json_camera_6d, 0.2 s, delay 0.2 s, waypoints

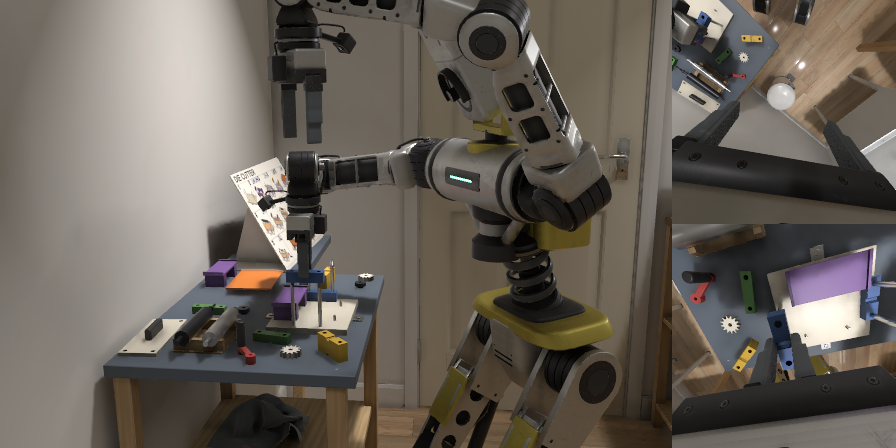R -62 92 1356, 2 98 21, 15 -21 97, 19. L -52 -138 1013, 2 98 21, 35 19 -92, 110. Base. Camera 511, -2 -98 -21
{"right": {"position": [-0.062, 0.092, 1.356], "rotation": [-0.988, -0.015, 0.153, 0.153, -0.211, 0.965], "gripper": 0.019}, "left": {"position": [-0.052, -0.138, 1.013], "rotation": [0.936, -0.096, 0.338, 0.351, 0.190, -0.917], "gripper": 0.110}, "base": [0.000, 0.000, 0.000]}

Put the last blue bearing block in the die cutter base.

{"right": {"position": [-0.062, 0.094, 1.357], "rotation": [-0.988, -0.013, 0.155, 0.154, -0.219, 0.963], "gripper": 0.000}, "left": {"position": [-0.052, -0.138, 1.013], "rotation": [0.936, -0.096, 0.338, 0.351, 0.190, -0.917], "gripper": 0.110}, "base": [0.000, 0.000, 0.000]}
